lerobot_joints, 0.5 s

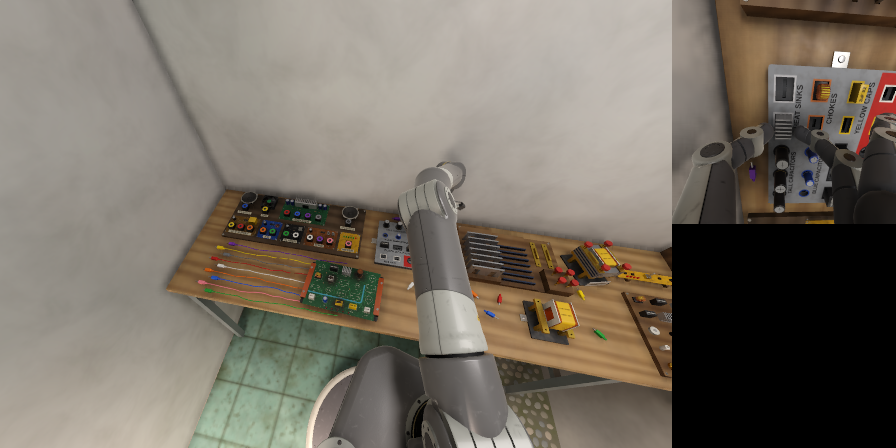R joints -30 78 -42 59 28 72 135, 744 131 53, -4 -1 -100, -96 -26 4, 27, tips 0 -27 176, 30 119 162, 0 24 178, -30 123 158. Torso joints 869. Base. Head 26 53. Camera 7 189 930, 53 26 -80, 44 -90 0
{"j1.pos": -30.4, "j2.pos": 77.7, "j3.pos": -41.6, "j4.pos": 58.7, "j5.pos": 27.8, "j6.pos": 72.0, "j7.pos": 134.5, "grip.pos": 18, "thumb_x.pos": 0.0, "thumb_y.pos": -26.6, "thumb_z.pos": 175.5, "index_x.pos": 30.3, "index_y.pos": 119.4, "index_z.pos": 161.7, "middle_x.pos": 0.0, "middle_y.pos": 24.1, "middle_z.pos": 178.1, "ring_x.pos": -30.3, "ring_y.pos": 123.2, "ring_z.pos": 158.3, "t1.pos": 869.4, "forward.pos": 0.0, "left.pos": 0.0, "turn_left.pos": 0.0, "pan.pos": 26.2, "tilt.pos": 53.5}

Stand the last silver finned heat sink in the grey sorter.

{"j1.pos": -40.9, "j2.pos": 66.2, "j3.pos": -42.7, "j4.pos": 77.2, "j5.pos": 29.1, "j6.pos": 67.4, "j7.pos": 135.2, "grip.pos": 20, "thumb_x.pos": 0.0, "thumb_y.pos": -27.6, "thumb_z.pos": 175.5, "index_x.pos": 30.3, "index_y.pos": 125.0, "index_z.pos": 156.4, "middle_x.pos": 0.0, "middle_y.pos": 24.6, "middle_z.pos": 178.0, "ring_x.pos": -30.3, "ring_y.pos": 124.4, "ring_z.pos": 157.0, "t1.pos": 869.3, "forward.pos": -0.1, "left.pos": 0.0, "turn_left.pos": 0.0, "pan.pos": 26.0, "tilt.pos": 53.5}
